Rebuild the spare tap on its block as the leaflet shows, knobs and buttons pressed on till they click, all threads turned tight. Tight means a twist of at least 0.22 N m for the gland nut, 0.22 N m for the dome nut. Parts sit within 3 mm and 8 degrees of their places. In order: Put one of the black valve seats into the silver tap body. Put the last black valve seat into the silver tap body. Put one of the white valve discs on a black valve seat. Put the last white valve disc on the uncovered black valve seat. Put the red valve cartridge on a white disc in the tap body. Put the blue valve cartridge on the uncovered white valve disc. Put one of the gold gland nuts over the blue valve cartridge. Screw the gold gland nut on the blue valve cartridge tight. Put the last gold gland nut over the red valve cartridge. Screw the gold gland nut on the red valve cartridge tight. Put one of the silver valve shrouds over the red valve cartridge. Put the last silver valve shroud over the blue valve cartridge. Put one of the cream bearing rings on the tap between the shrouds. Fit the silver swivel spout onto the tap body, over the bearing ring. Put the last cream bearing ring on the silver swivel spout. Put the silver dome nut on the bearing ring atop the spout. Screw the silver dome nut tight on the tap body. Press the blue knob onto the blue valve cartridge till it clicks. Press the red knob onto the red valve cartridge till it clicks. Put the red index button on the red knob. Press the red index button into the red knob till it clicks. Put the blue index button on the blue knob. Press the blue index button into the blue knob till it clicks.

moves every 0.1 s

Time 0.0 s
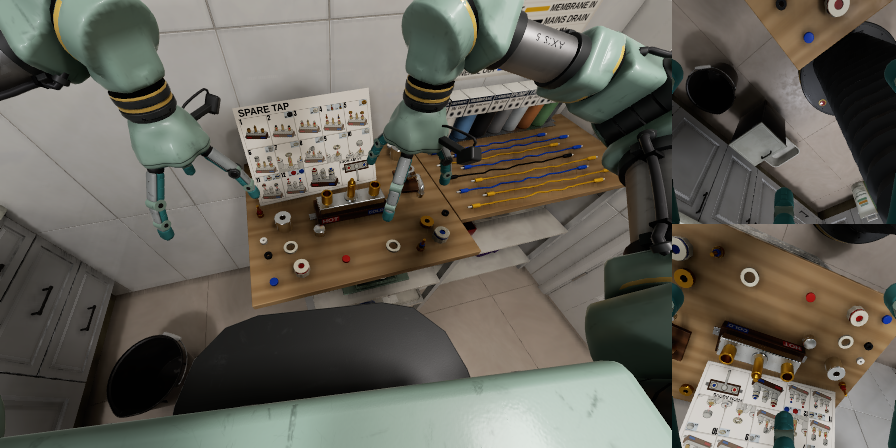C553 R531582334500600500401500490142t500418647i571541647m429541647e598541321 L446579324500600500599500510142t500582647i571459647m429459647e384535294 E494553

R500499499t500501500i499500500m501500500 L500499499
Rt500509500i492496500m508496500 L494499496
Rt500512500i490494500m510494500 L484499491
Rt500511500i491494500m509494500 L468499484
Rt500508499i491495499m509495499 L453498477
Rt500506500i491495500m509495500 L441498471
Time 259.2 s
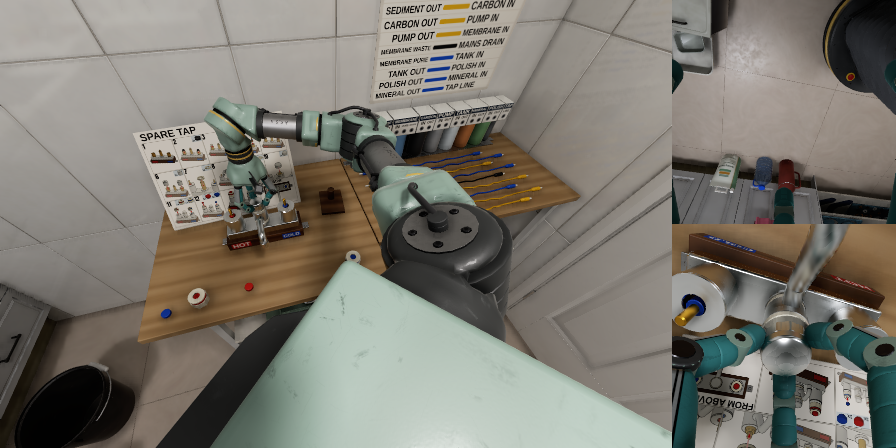C550 R446628375500600500400500496032t500477646i522513646m480512646e517574367 L382580193500600500554500584142t500582647i571459647m429459647e400541128 E443550

Rt500497500i502501500m497502500
Rt500496500i502501500m497502500
R501499499t500497500i502501500
hold
R501499499500496500500t500499500i500501500m498501500
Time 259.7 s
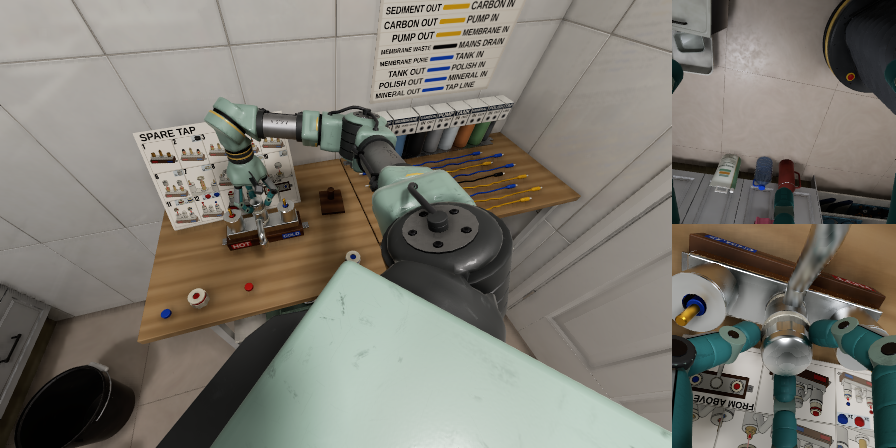C550 R446628375500600500400500497040t500472646i525514646m477514647e517574367 L382580193500600500554500584142t500582647i571459647m429459647e400541128 E443550

R501499499500477500500
R501499499500454500500t500499500
R501498500500435500500m499500500
R501498500500426500500
R501498500500422500500
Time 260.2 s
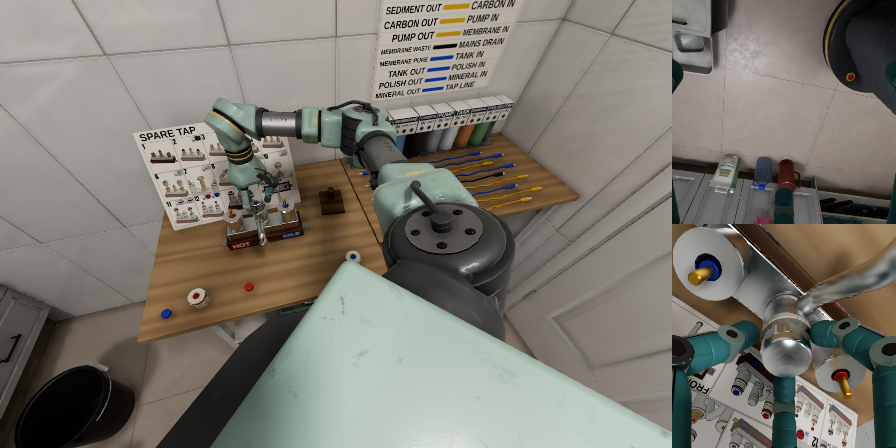C550 R446628375500600500417500445042t500471646i525515646m475515647e517571368 L382580193500600500554500584142t500582647i571459647m429459647e400541128 E443550

R501499499500421500500
R501499499500421500500
R501499499500421500500
R501498499500421500500
R501498500500420500500
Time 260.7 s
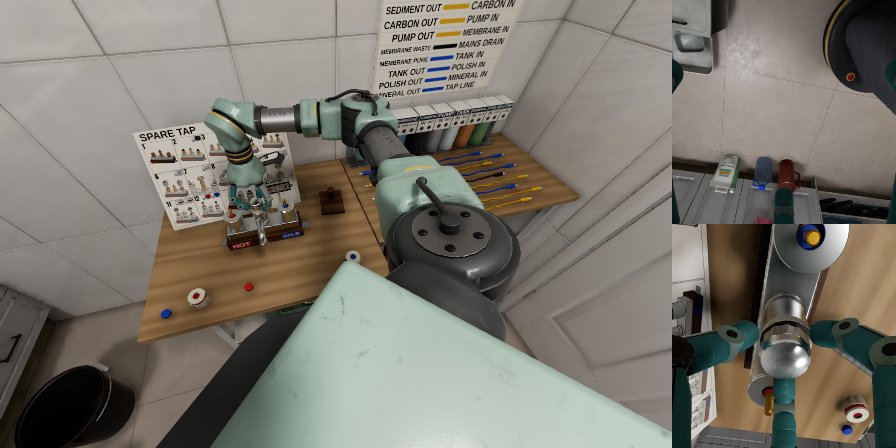C550 R446628375500600500505500400042t500471646i525515646m475515647e517565369 L382580193500600500554500584142t500582647i571459647m429459647e400541128 E443550

R501499500500420500500
R501499500500421500500
R501499499499421500500
R501498499500421500500
R501498500500420500500
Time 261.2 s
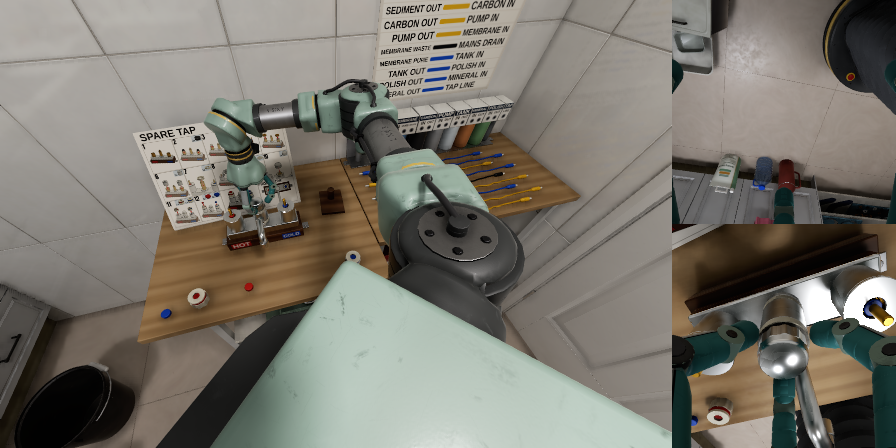C550 R446628375500600500589500454042t500471646i525515646m475515647e516561369 L382580193500600500554500584142t500582647i571459647m429459647e400541128 E443550

R501498499500420500500
R501499500500420500500
R501499499499421500500
R501499500500421500500
R501499500500421500500
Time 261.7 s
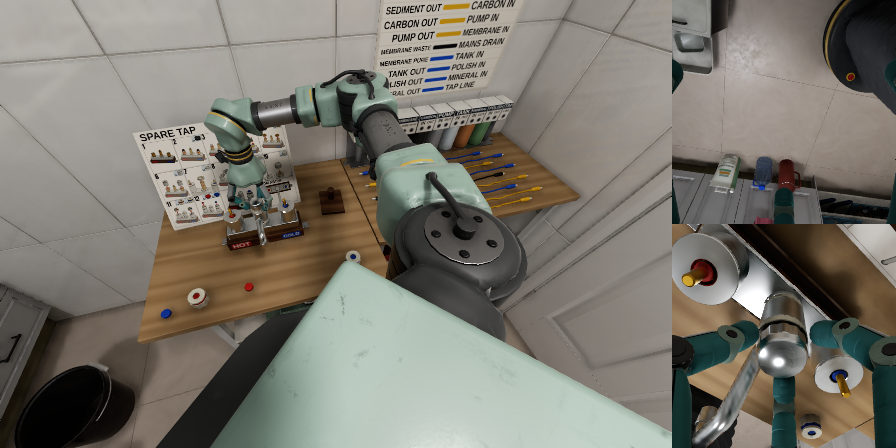C550 R446628375500600500584500554042t500471646i525515646m475515647e516557370 L382580193500600500554500584142t500582647i571459647m429459647e400541128 E443550

R501499499500421500500
R501498499500420500500
R501498499499420500500
R501498499499424500500
R501499500500444500500
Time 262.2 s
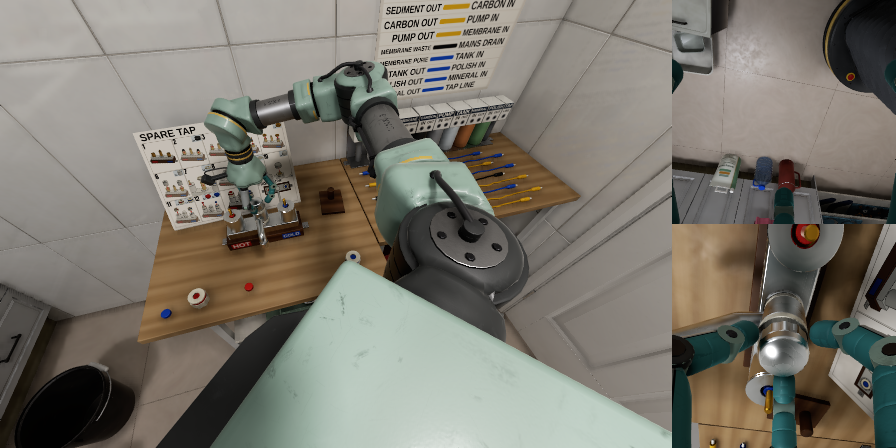C550 R446628375500600500496500600042t500471646i525515646m475515647e515553370 L382580193500600500554500584142t500582647i571459647m429459647e400541128 E443550

R501499500500467500500i501500500
hold
R501499499500495500500t500503500i497498500m503498500
Rt500504500i496497500m504497500
hold
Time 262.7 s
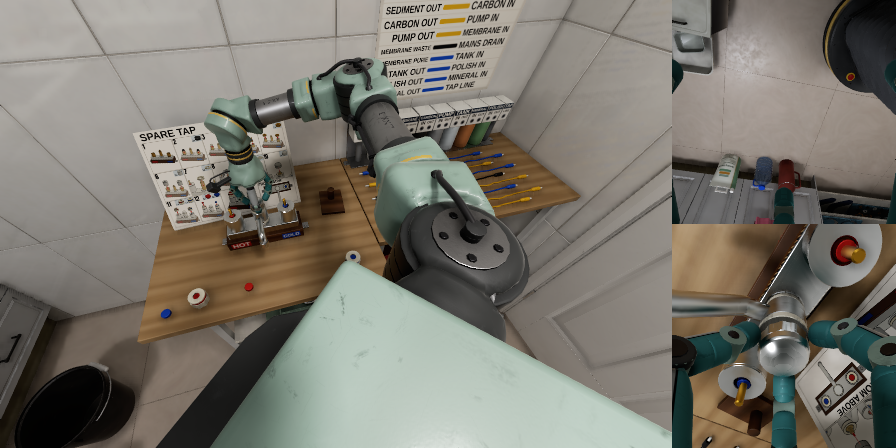C550 R446628375500600500467500595038t500473646i524514647m477514647e515552369 L382580193500600500554500584142t500582647i571459647m429459647e400541128 E443550

Rt500504500i496497500m504497500
Rt500499500i500499500m504498500
Rm505498500
Rt500503499i495497498m505498498
Rt500510497i487493494m512494494
R501499499500504500500
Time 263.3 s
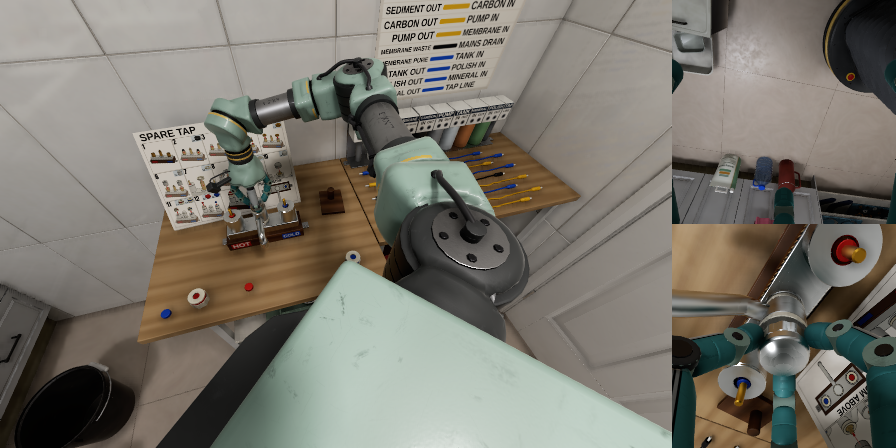C551 R446629375500600500467500595031t500476646i521512646m481511646e515552369 L382580193500600500554500584142t500582647i571459647m429459647e400541128 E443550

R501498499500523500500t500510496i486492493m513492493
R501498499500546500500t500511496i485491493m513492493
R501498499500565501500m513491493
R501498500500574501500
R501498500500578500500
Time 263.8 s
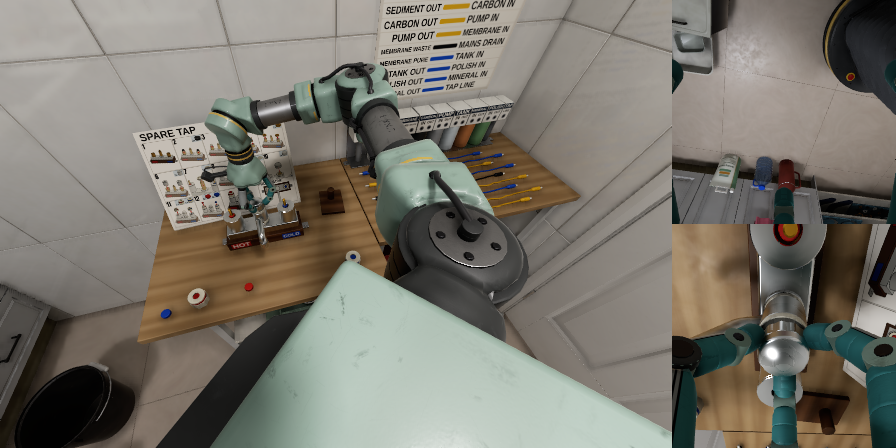C550 R446629375500600500531500595030t500476646i521512646m481511646e515554369 L382580193500600500554500584142t500582647i571459647m429459647e400541128 E443550

R500498500500579500500t500512495i485491493
R500498500500580500500t500513495i483490492m516490492
R500498500501580500500t500515494i481489491m518489490
R500498500501580500500t500516493i481489490m519488489
R500498500501579500500
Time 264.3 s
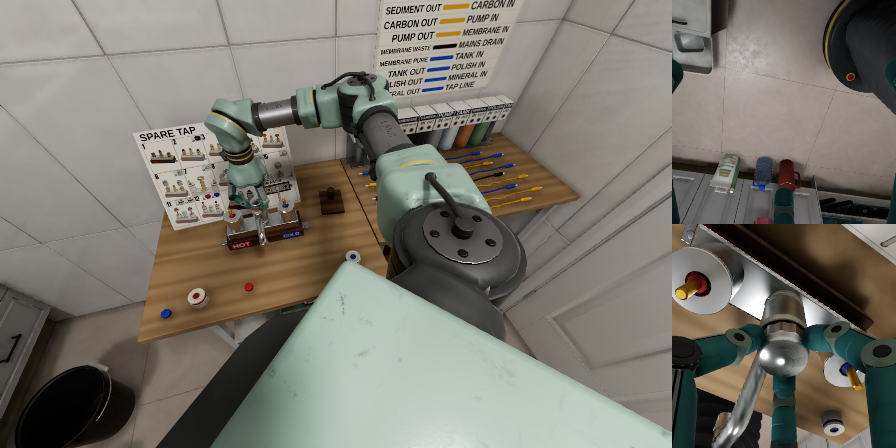C550 R446629374500600500598500521030t500476646i520512646m481511646e516558370 L382580193500600500554500584142t500582647i571459647m429459647e400541128 E443550

R501498501500579500500i481488490
R501498501500579500500
R501498501500580500500
R501498501501580500500
R501498501501580500500
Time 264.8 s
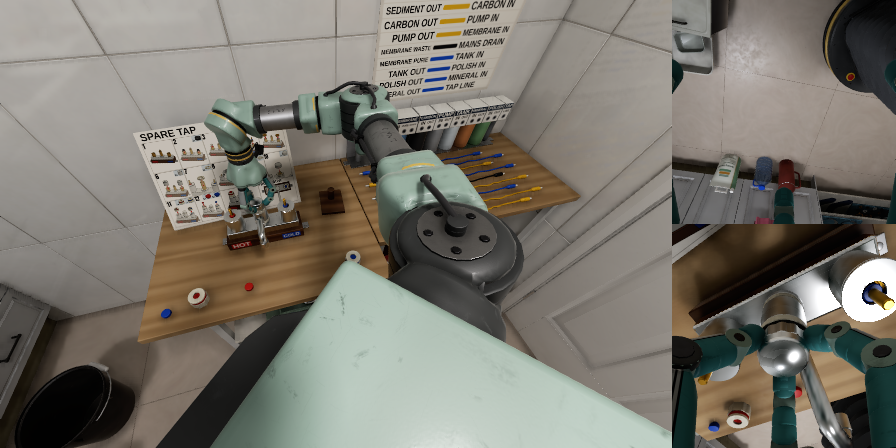C550 R446629374500600500568500426030t500476646i520513646m481511646e517562369 L382580193500600500554500584142t500582647i571459647m429459647e400541129 E443550

R501498501501580500500
R502498502500580500500
R502498501500580500500
R502498501500580500500
R502498501500580500500
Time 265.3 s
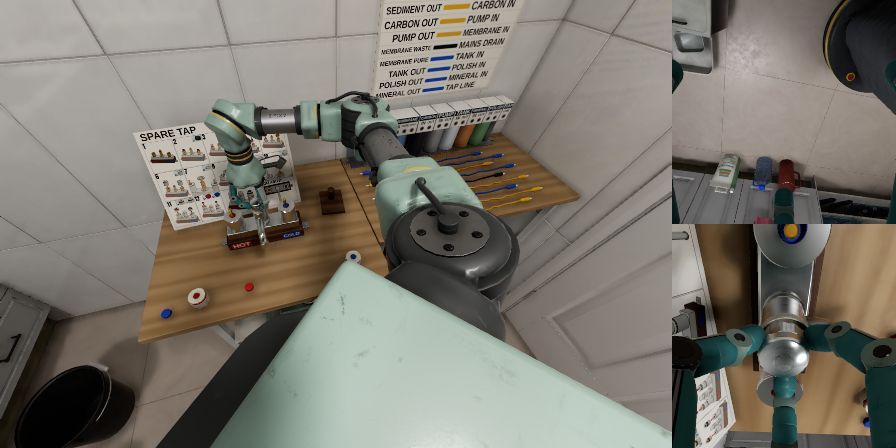C550 R446629374500600500470500405030t500477646i520513646m481511646e517567369 L382580193500600500554500584142t500582647i571459647m429459647e400541128 E443550

R502498501500580500500
R502498501500580500500
R502498501500580500500
R503498500500576500500
R503498500500556500500
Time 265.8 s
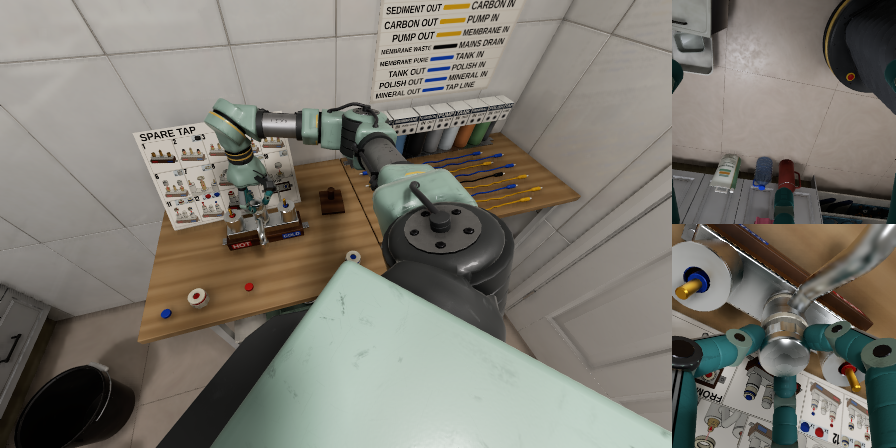C550 R446629375500600500403500476030t500477646i520513646m482512646e517572368 L382580193500600500554500584142t500582647i571459647m429459647e400541128 E443550

R502498500500534500500
hold
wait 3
Rt500511496i485490493m514490493
Rt500504499i495497498m505497498
Rt500499500i501500500m499500500
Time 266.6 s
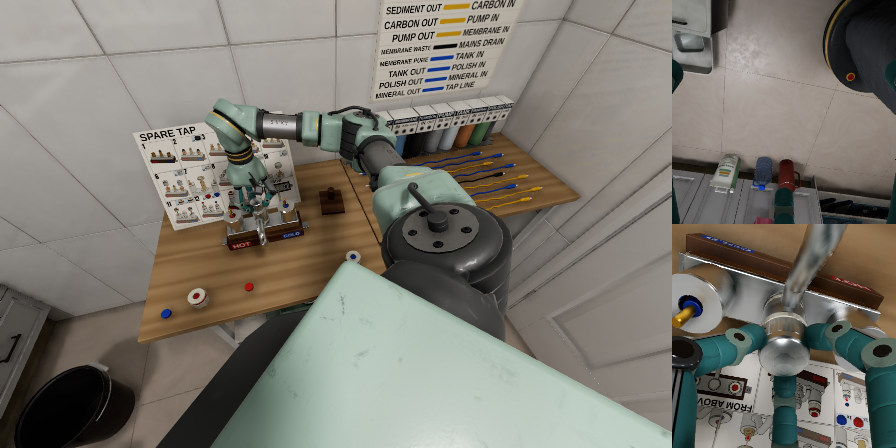C550 R446629375500600500400500497031t500476646i521513647m481512647e517574367 L382580193500600500554500584142t500582647i571459647m429459647e400541128 E443550

Rt500498500i502501500m498501500
Rt500497500i502501500m497501500
Rt500497500i502501500m497501500
Rt500498500
hold
Ri501500500m498501500
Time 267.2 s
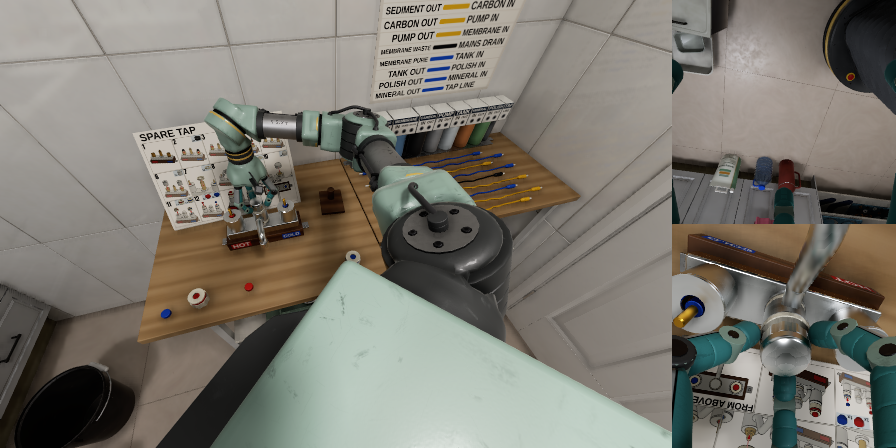C550 R446629375500600500400500497039t500472646i524515647m477514647e517574367 L382580193500600500554500584142t500582647i571459647m429459647e400541128 E443550

Rt500499500m498501500
R501499499500496500500m498501500
R501499499500477500500i501500500
R501499499500454500500m499500500
R501498500500435500500
R501498500500426500500
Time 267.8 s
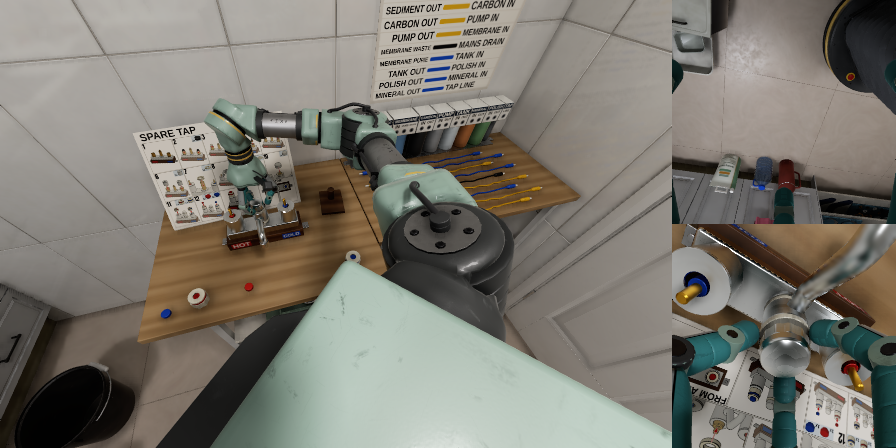C550 R446629375500600500407500462042t500471646i525515647m475515647e517572368 L382580193500600500554500584142t500582647i571459647m429459647e400541128 E443550

R502499500500422500500
R502499499500421500500t500499501
R501499499500421500500
R501499499500421500500t500499500
R501498500500421500500
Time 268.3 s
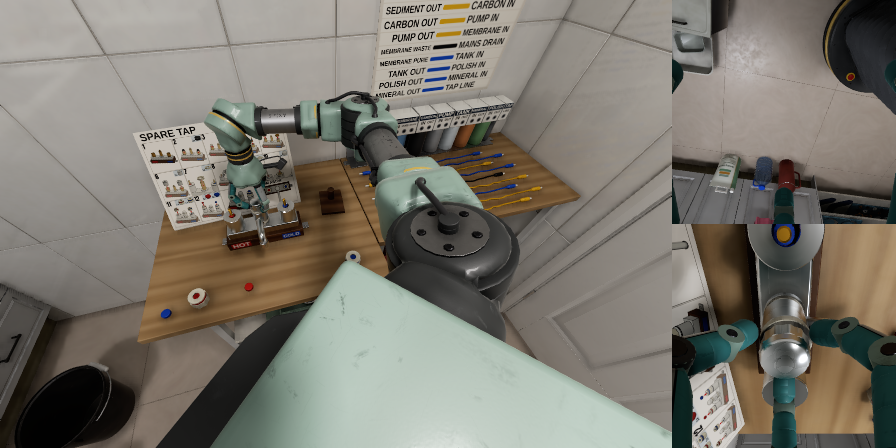C550 R446629375500600500484500401043t500470647i525515647m475515647e517566369 L382580193500600500554500584142t500582647i571459647m429459647e400541128 E443550

R501498500500420500500
R501498500500420500500
R501499500500420500500
R501499499500421500500
R501499499500421500500
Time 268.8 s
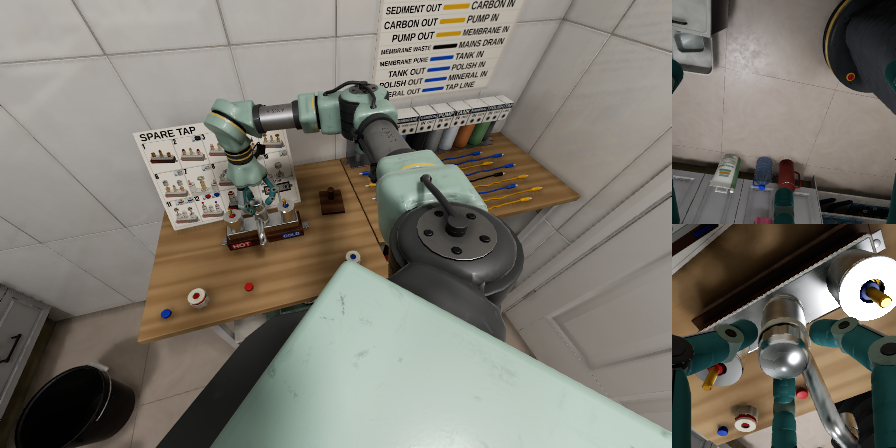C550 R446629375500600500578500437043t500470647i525515647m475515647e516561369 L382580193500600500554500584142t500582647i571459647m429459647e400541128 E443550

R501499499500421500500
R501498500499421500500
R501498500499420500500
R501498500499420500500
R501499499500420501500
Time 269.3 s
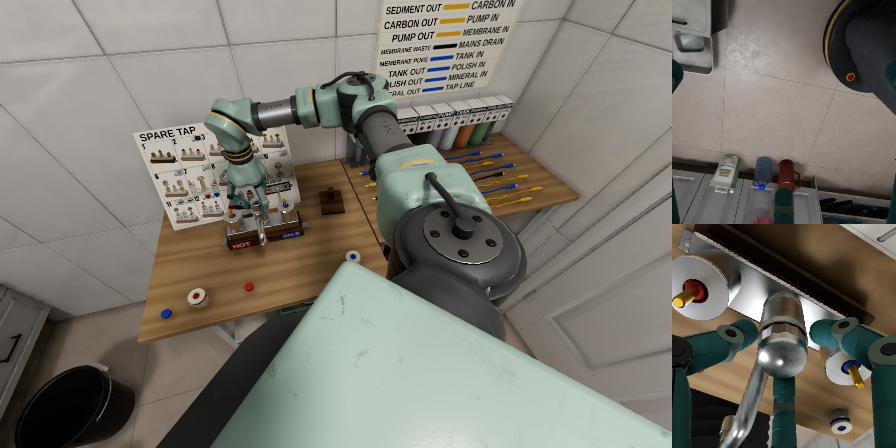C550 R446629375500600500594500535043t500470647i525515647m475515647e516557369 L382580193500600500554500584142t500582647i571459647m429459647e400541128 E443550

R501499499500421501500
R501499499500421500500
R501498500500421500500
R501499500500420500500
R501498500500424500500
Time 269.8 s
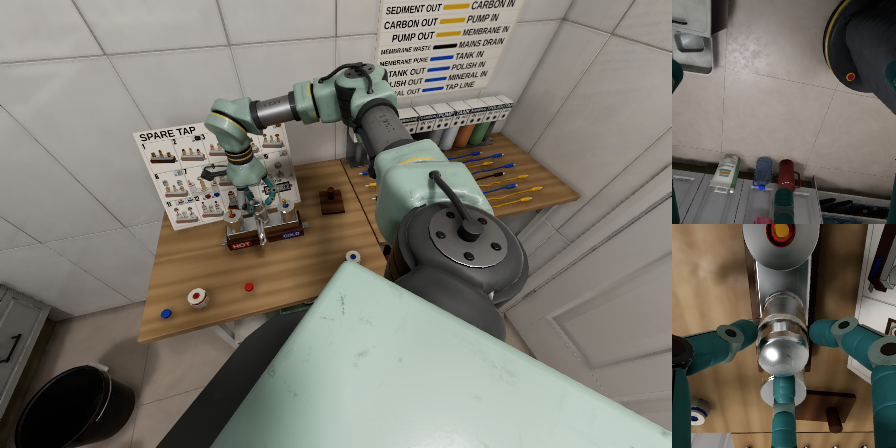C550 R446629375500600500517500599043t500470647i525515647m475515647e515554370 L382580193500600500554500584142t500582647i571459647m429459647e400541128 E443550

R501499499500443500500
hold
R501499499
Rt500504500i496497500m504498500
Rt500505500i495497500m505497500
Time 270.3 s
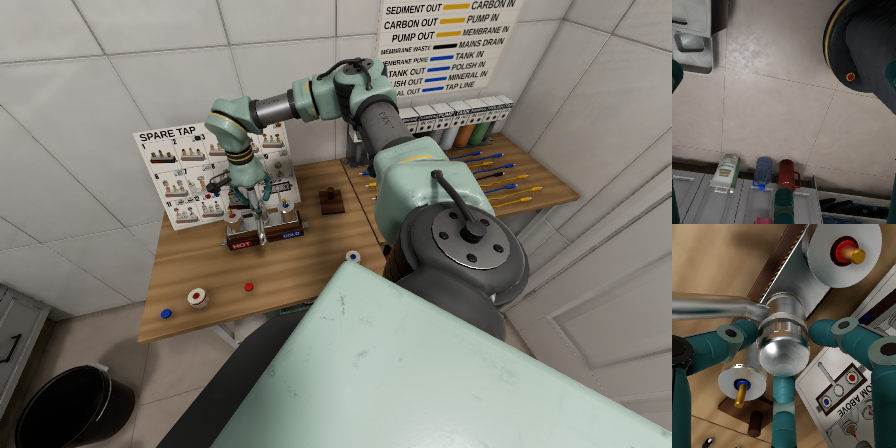C550 R446629375500600500468500595042t500471647i525514647m475514647e515552370 L382580193500600500554500584142t500582647i571459647m429459647e400541128 E443550

Rt500505500i495497500
Rt500502500i495497500m505497500
Rt500499500i499500499m505497500
Rt500503499i495497498m504498498
Rt500510496i487493494m511494494
Rt500514495i483490492m514492492
R501499500500503500500
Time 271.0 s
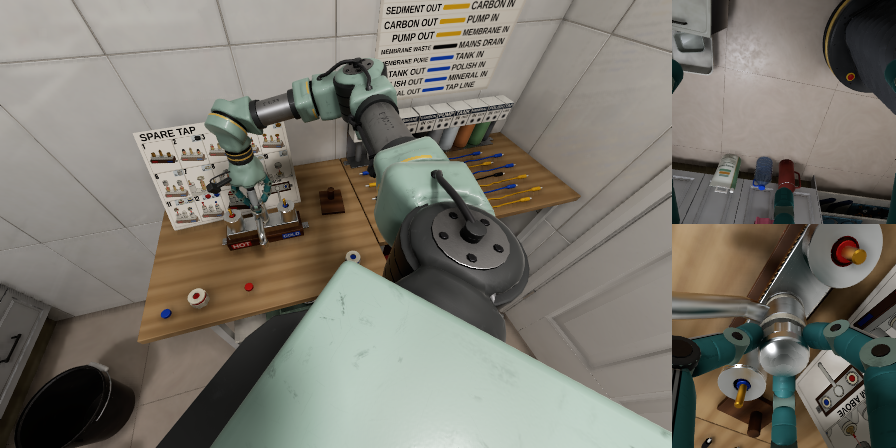C550 R446629375500600500468500595031t500475646i521511647m481511646e515552369 L382580193500600500554500584142t500582647i571459647m429459647e400541128 E443550

R501498500500523500500
R501498500500546500500
R501498500500565500500
R501498500500574500500
R501498500500578500500
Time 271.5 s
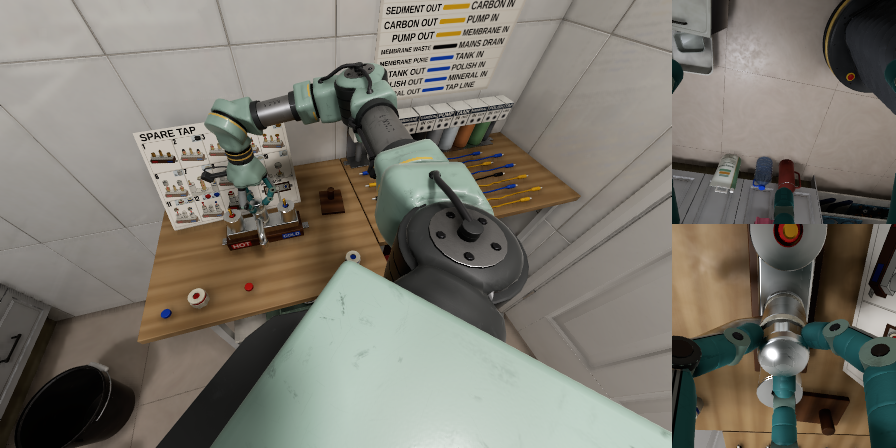C550 R446629375500600500531500595031t500475646i521511647m481511646e515554370 L382580193500600500554500584142t500582647i571459647m429459647e400541128 E443550

R501498500500579500500
R501498500501580500500t500514494i482491491m515490492
R501498500501580500500t500515494i480490490m517489491
R501498500501580500500t500517493i479490489m519487489
R501498500500579500500i479491489
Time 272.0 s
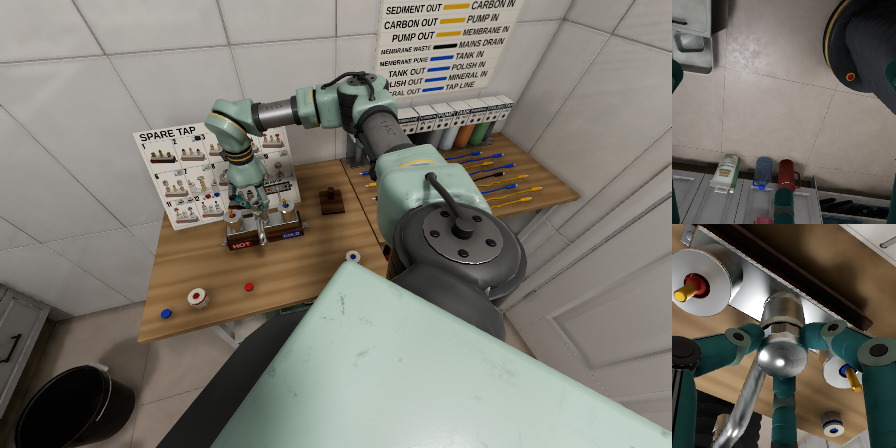C550 R446629375500600500598500521030t500476646i520510646m480512646e516558369 L382580193500600500554500584142t500582647i571459647m429459647e400541128 E443550

R501498500500579500500t500516493m520487489
R501498500500580500500
R501498500500580500500
R501498500501580500500
R501498500501580500500
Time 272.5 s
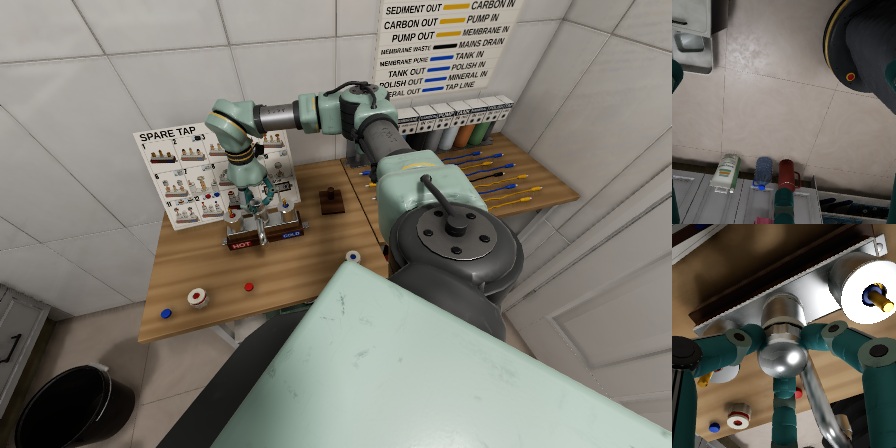C550 R446629375500600500567500426030t500476646i520511646m480512647e517562369 L382580193500600500554500584142t500582647i571459647m429459647e400541128 E443550

R501498500501580500500
R501498500500580500500
R501498500500579500500
R501498501500579500500
R501498501500579500500
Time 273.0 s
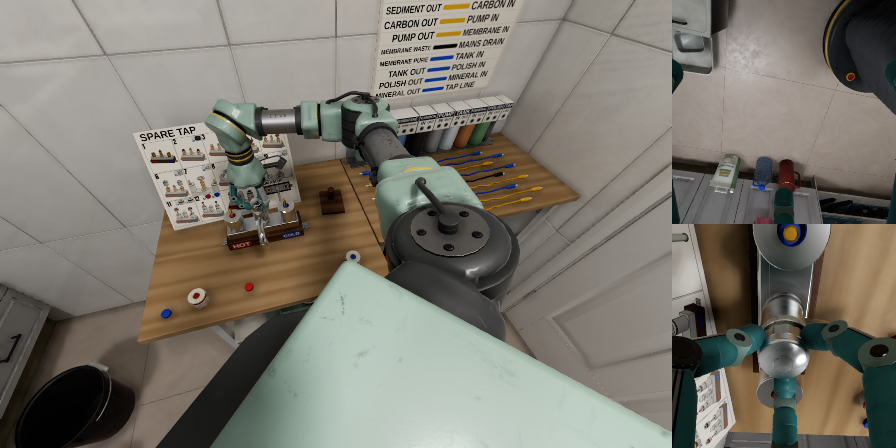C550 R446629375500600500470500405030t500477646i520511646m481512647e517567369 L382580193500600500554500584142t500582647i571459647m429459647e400541128 E443550

R501498501500580500500i479491489m519485488
R501498501500580500500
R501498501500580500500
R501498501500576500500
R501498501500557500500
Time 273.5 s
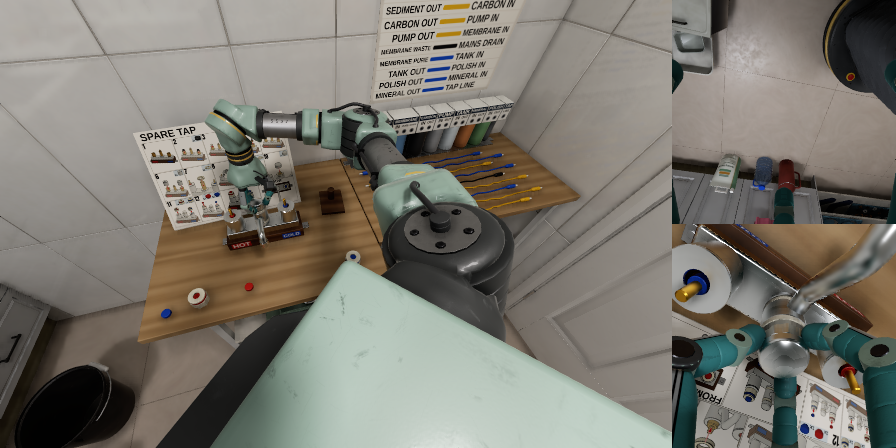C550 R446629375500600500403500476030t500477646i520511647m481512646e517572368 L382580193500600500554500584142t500582647i571459647m429459647e400541128 E443550

hold
hold
Ri478492489
hold
hold
Rt500511495i483494492m514488492
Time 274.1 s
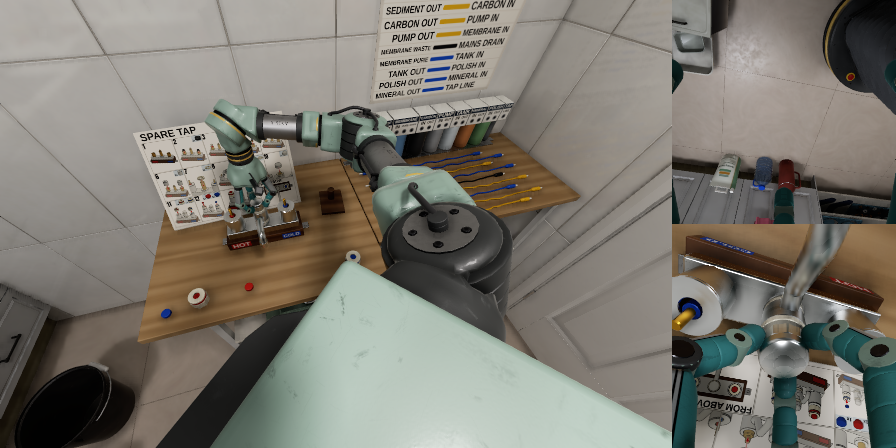C550 R446629375500600500400500497031t500476646i521511647m481512646e517574367 L382580193500600500554500584142t500582647i571459647m429459647e400541128 E443550

Rt500504499i494498498m505496498
Rt500499500i501500500m499500500
Rt500498500i502501500m498501500
Rt500497500i502502500m497501500
Rt500497500i502502500m497502500
Ri501501499
Rt500500499i501501499
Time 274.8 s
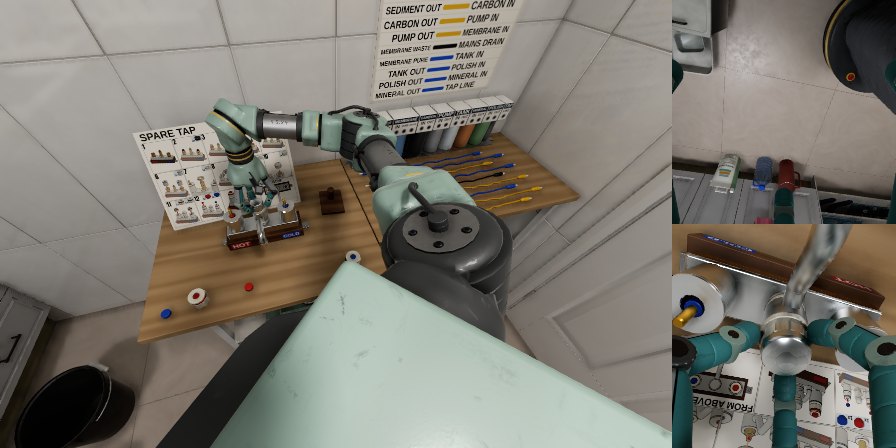C550 R446629375500600500400500496040t500472646i525513647m477515647e517574367 L382580193500600500554500584142t500582647i571459647m429459647e400541128 E443550

hold
Rm499500500
R501499499500496500500t500499501m498500500
R501499499500477500500t500498501i500501500
R501499499500454500500
R501499499500436500500
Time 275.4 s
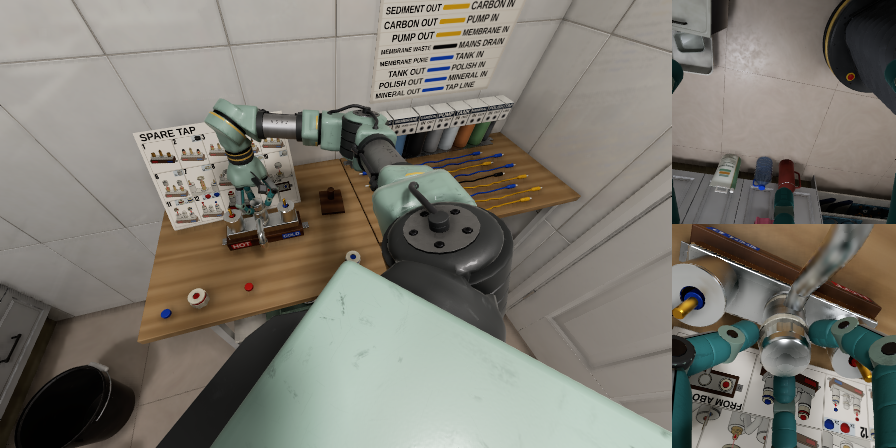C550 R446629375500600500402500479042t500471646i525514646m475515647e517573368 L382580193500600500554500584142t500582647i571459647m429459647e400541128 E443550

R501499500500426500500
R501499500500423500500
R501498500500421500500
R501498499500421500500
R501498499500420500500
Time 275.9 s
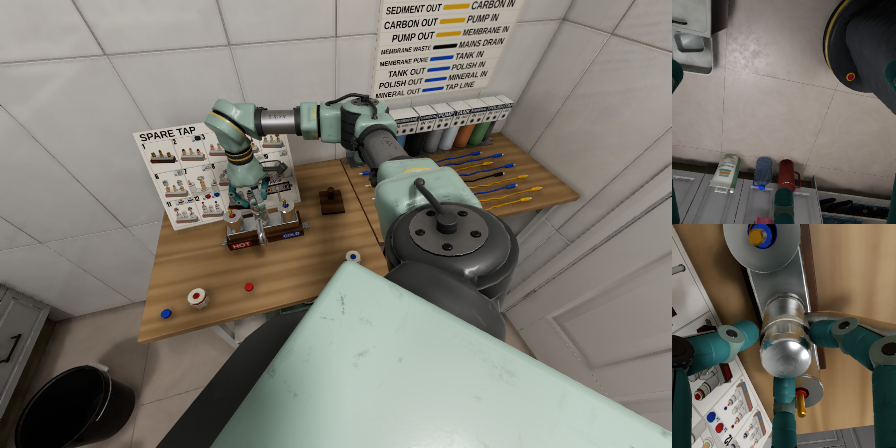C550 R446629375500600500464500407042t500471646i525515646m475515647e517567369 L382580193500600500554500584142t500582647i571459647m429459647e400541128 E443550

R501499499500420501500
R501499500500420501500
R502499499500421500500
R502499500500421500500
R501498500500421500500
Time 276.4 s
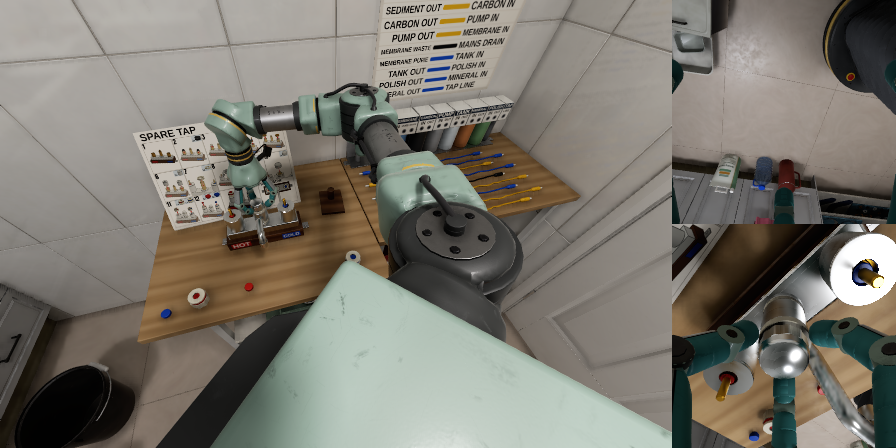C550 R446629375500600500563500422042t500471646i525515646m475515647e516562369 L382580193500600500554500584142t500582647i571459647m429459647e400541128 E443550

R501499500500421500500
R501498500500420500500
R501499499500420500500
R501498499500420500500
R501498499500421500500
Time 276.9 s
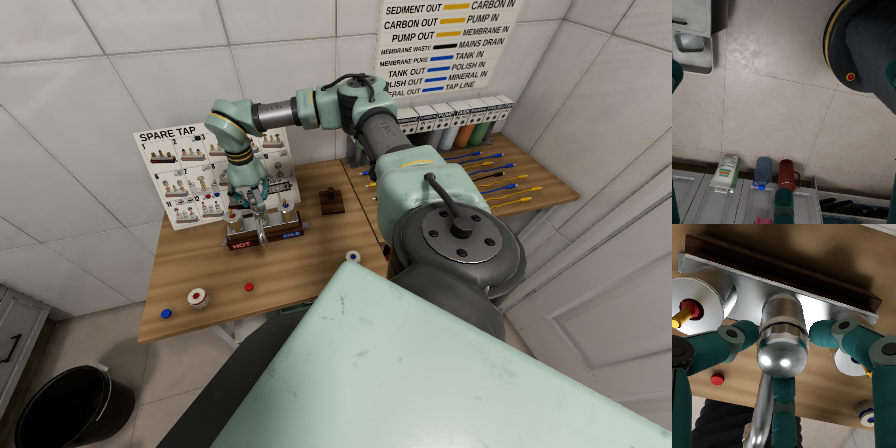C550 R446629375500600500599500516042t500471646i525515646m475515647e516558369 L382580193500600500554500584142t500582647i571459647m429459647e400541128 E443550

R501499499500421500500
R501499500500421500500
R501499500499420500500
R501498500499420500500
R501499499499420500500
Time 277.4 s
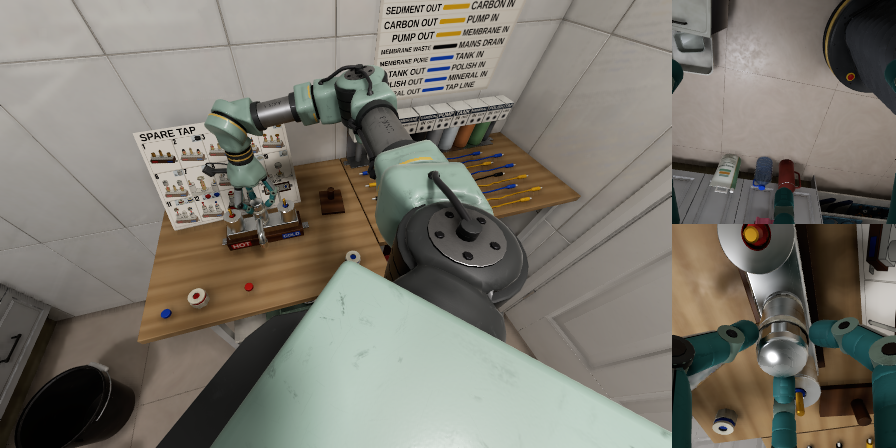C550 R446629375500600500536500593042t500471646i525515646m475515647e515554370 L382580193500600500554500584142t500582647i571459647m429459647e400541128 E443550

R501498499500425500500
R501499499500444500500
hold
R501499500500485500500
Rt500504500i497498500m504498500
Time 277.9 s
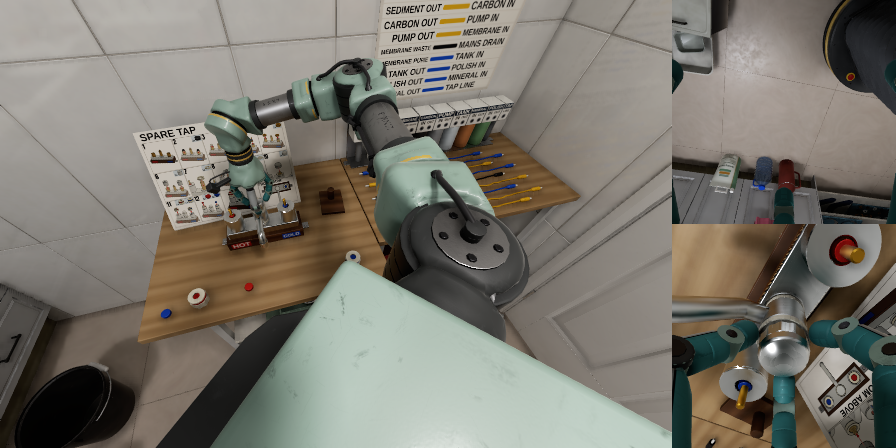C550 R446629375500600500469500595042t500471646i525515646m475515647e515552369 L382580193500600500554500584142t500582647i571459647m429459647e400541128 E443550

Ri496498500m505497500
Rt500505500
Rt500505500i496498500m505497500
Rt500499500i496498500m505497500
Rt500505498i495497498m506496497
Rt500515494i483490491m518489490
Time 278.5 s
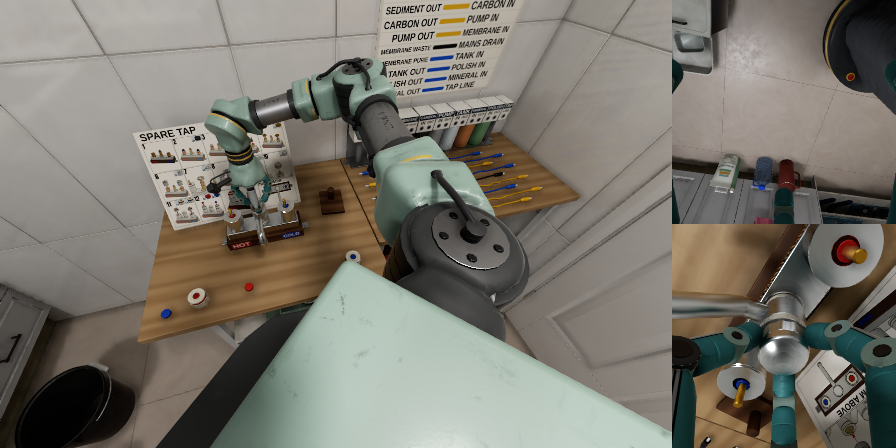C550 R446629375500600500467500594032t500475647i521512647m480511647e515552369 L382580193500600500554500584142t500582647i571459647m429459647e400541128 E443550

R501499499t500525488i472484482m529484481
R501498499500504501500t500527486i469482479m531482478
R501498499500523501500
R501498500500546501500
R500498500500565500500m530483479
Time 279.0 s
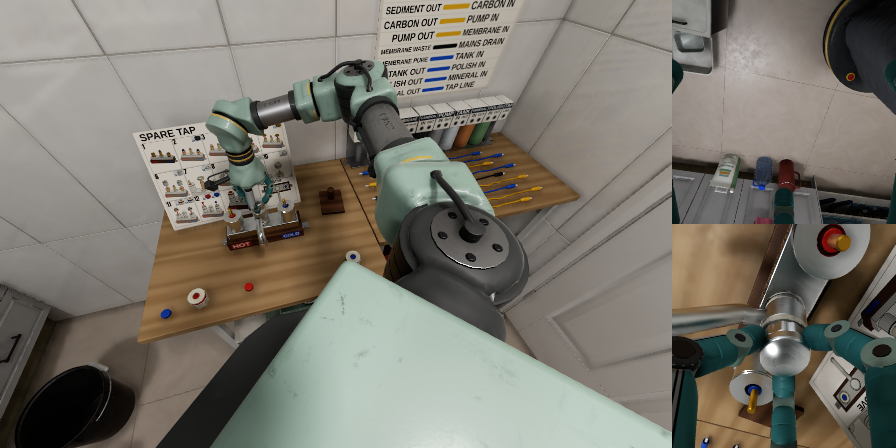C550 R446629375500600500492500600029t500477646i520512646m481511646e515553370 L382580193500600500554500584142t500582647i571459647m429459647e400541128 E443550

R500498500500575500500
R500498500500578500500
R500498500500579500500
R500498501500579500500
R500498501501580500500
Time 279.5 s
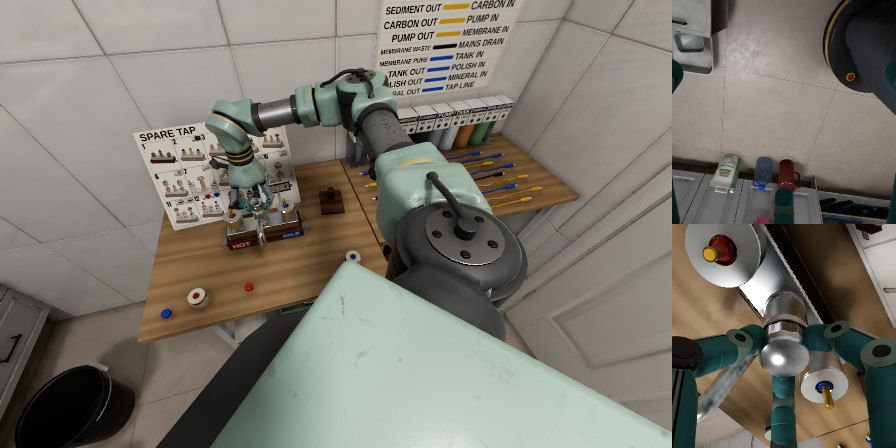C550 R446629374500600499581500559029t500477646i520512646m481510646e516556370 L382580194500600500554500584142t500582647i571459647m429459647e400541128 E443550

R500498501501580500500
R501498501501580500500
R501498502500580500500
R501498502500580500500
R501498502500580500500
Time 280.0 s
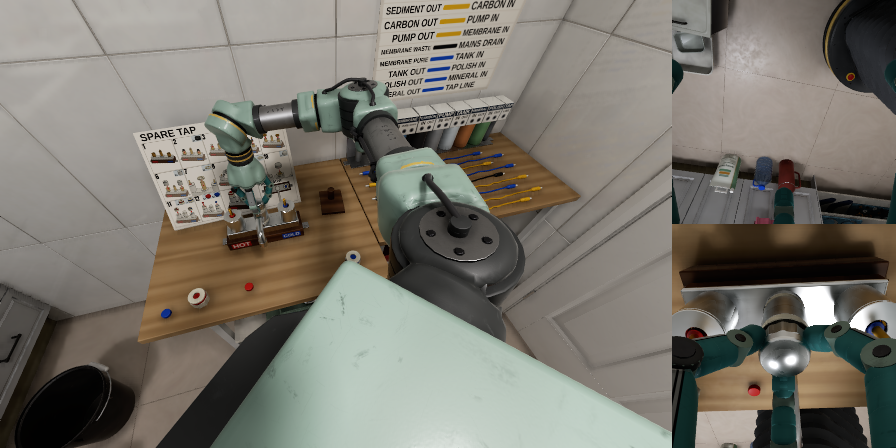C550 R446629374500600499592500460029t500477646i520512646m481511646e516560370 L382580194500600500554500584142t500582647i571459647m429459647e400541129 E443550

R502498502501580500500
R502498502501580500500i470481479m531484479
R502498502501580500500
R502498501500580500500
R503498501500580500500
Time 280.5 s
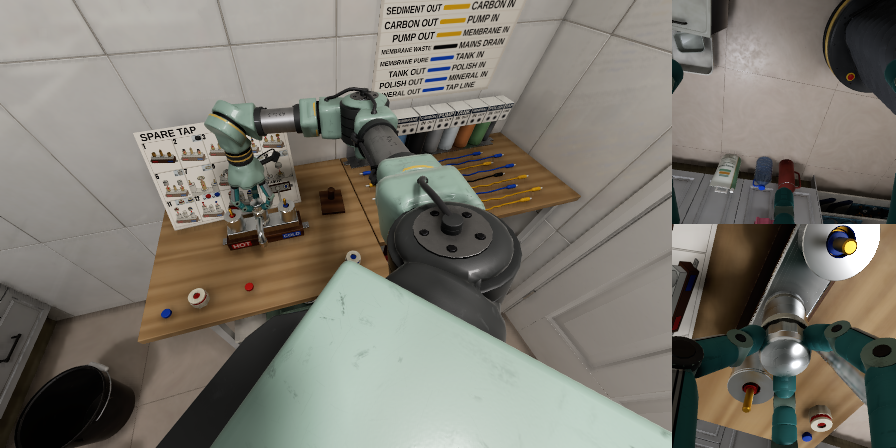C550 R446629374500600500512500401029t500477646i520512646m481511646e517565369 L382580193500600500554500584142t500582647i571459647m429459647e400541128 E443550

R503498501500580500500
R503498501500580500500
R503498500500580500500
R503498500500580500500
R503498500500580500500
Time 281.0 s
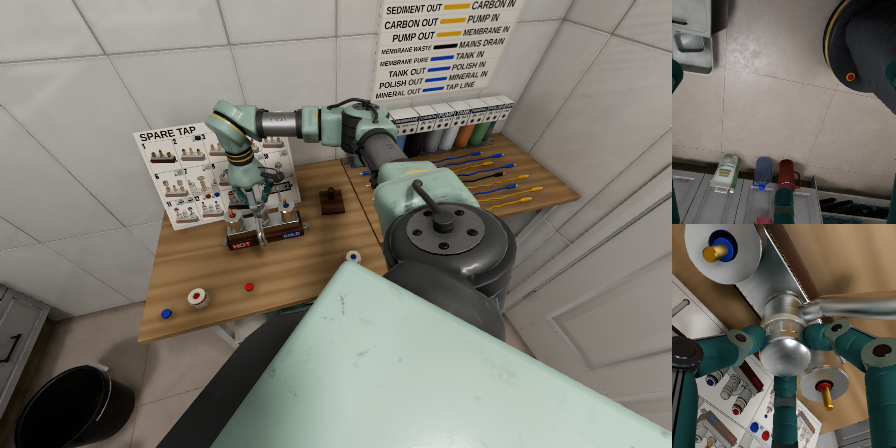C551 R446629375499600500420500440029t500477646i521512646m482512646e517570368 L382580193500600500554500584142t500582647i571459647m429459647e401541128 E443550

R503498499500576500500
R503498499500557500500
Rm527481480
Rt500524487i466485478m525479480
R502498497499506499500i464487478m523478481
